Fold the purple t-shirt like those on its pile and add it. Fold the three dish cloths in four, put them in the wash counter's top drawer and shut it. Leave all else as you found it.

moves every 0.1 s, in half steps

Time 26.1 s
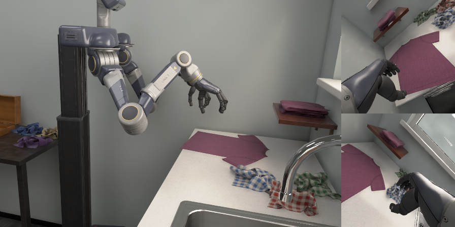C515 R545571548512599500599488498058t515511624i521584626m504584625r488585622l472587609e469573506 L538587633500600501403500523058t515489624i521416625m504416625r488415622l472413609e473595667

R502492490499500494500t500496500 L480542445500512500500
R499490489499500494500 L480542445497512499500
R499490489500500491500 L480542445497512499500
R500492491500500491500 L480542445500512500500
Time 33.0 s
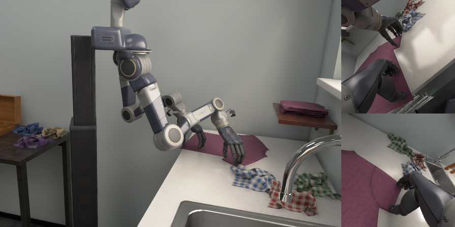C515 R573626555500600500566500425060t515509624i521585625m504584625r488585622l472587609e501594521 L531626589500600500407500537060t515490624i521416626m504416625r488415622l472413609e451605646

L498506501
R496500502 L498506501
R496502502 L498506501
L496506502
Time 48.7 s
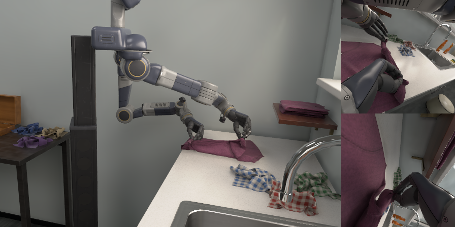C515 R587609577490555417599501489000t516538625i521553626m508550625r488547621l472549609e536555555 L530617586474552419405500531000t520454622i523440627m506446626r487452622l472451609e443605644

R522522523495482498500 L493506512495502503500
R524524526495480498500 L494506514495502504500m499513493
R523524524495482498500 L493506512495504504500
R521518521495484498500 L491506509i496529487
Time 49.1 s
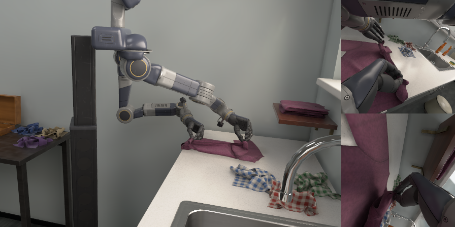C515 R591615583501552414600500501000t516538625i521552626m508550625r488547621l472549609e533557561 L531618590473548417405501531000t519453621i523440627m505445626r487452622l472451609e443605644

R519512515496486497500t505543476 L489506505497504504500
R514506506
R508500498499496498500
hold
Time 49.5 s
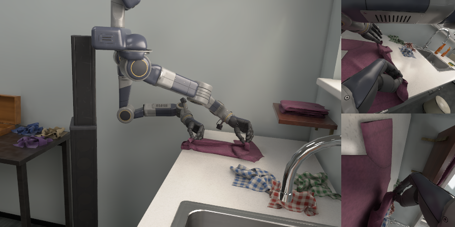C515 R593617586506550414600501507000t516537625i521552626m508550625r488547621l472549609e532558564 L531618591473547416405501531000t519452621i523439628m504443627r487452622l472451609e443605644

hold
hold
hold
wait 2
R497498499500500500500 L497498499500500500500
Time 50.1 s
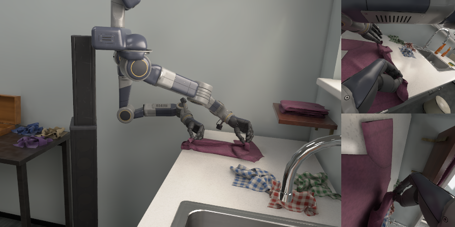C515 R593617586506550414600501507000t516537625i521552626m508550625r488547621l472549609e532558563 L531618591473547416405501531000t519452621i523439628m504443627r487452622l472451609e443605644

hold
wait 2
Ri497476488
R506496495t504537481i498480490m497492495r499503501l499503500 L488504493501504502500t500478487i497525489m500511494r500497501l499497501
R508496494500500496500t501512494i499499498m496507499r499512502l498513502 L482506491502506504500t498500498i498507496m500497497r499488501l498488502
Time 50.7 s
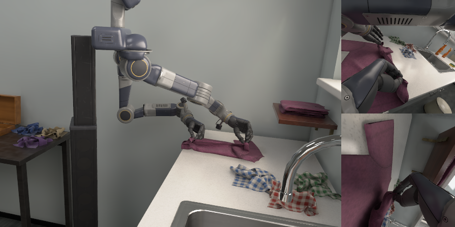C515 R593617586506550414600502507000t515538625i521552626m507550625r487548621l472550609e532558564 L532618592474547415404501530000t519452621i523439628m504444627r487452622l472450610e443605644

R508494494t500487499i500517500m497522500r499522501l499524501 L481506489502508504500t496525503i498489498m500484499r499478501l499476501
Rt500478500i500521500m499523501r500522500l501525499 Lt496533504i499484498m501482499r500477500l501475499
Rt500475500i500520499m500515500r501514499 Lt498530503m500484500r501486499
Rt500487500i500513499m500510500r501510499l502509499 Lt500514501i500492500r501490499l502492498
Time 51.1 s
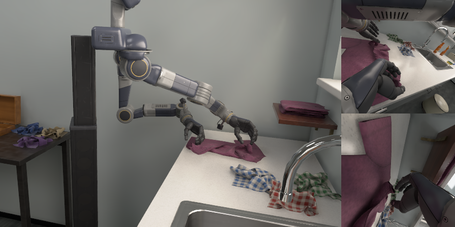C515 R595617585506550414600500507038t515519625i521572626m504572625r487571622l472577610e532558564 L530619590471547417405500533041t515481624i521424625m504425626r487428622l471423610e443605644

Ri500506500r501507499 Lt500504500l501496499
hold
Rr500502500 Ll500499500
hold
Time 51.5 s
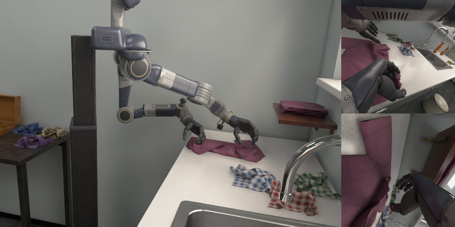C515 R594617585506550414600500507048t515515624i521578626m504578625r488578621l473581610e532558564 L530619590471547417406500533048t515485624i521422626m504422625r488422622l472420609e443605644

hold
L500500500
R497500499 L502500499
L502500499
R496498500 L502500499
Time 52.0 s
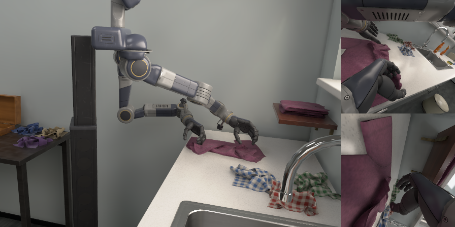C515 R594617585506550414600500507048t515515624i521578626m504578625r487578622l473581610e532558564 L530619590471547417406500533048t515485624i521422626m504422625r488422622l472420609e444605645

R496498500
L501500497
hold
R496500502501498497500 L502500499
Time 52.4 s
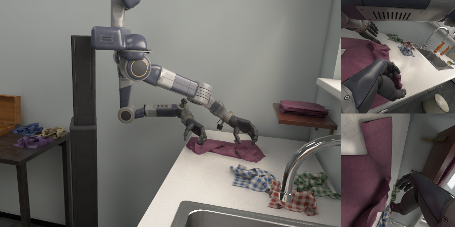C515 R594617585506550414600500507048t515515624i521578626m504578625r487578622l473581610e532558564 L531619590471547417406500533048t515485624i521422626m504422625r488422622l472420609e444605645

hold
R497498499500500500500 L502500499500502500500
R497498499
hold
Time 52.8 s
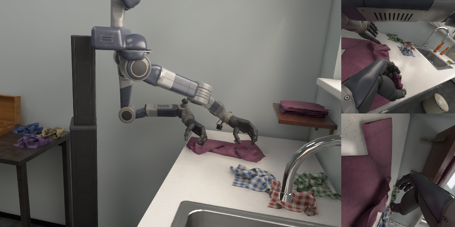C515 R594617586507550414600499508048t515515624i521578626m504578625r487578622l473581610e532558564 L532619590470547417406499534048t515485624i521422626m504422625r488422622l472420609e446605645

L499498498
hold
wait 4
R498498496 L499500498
hold
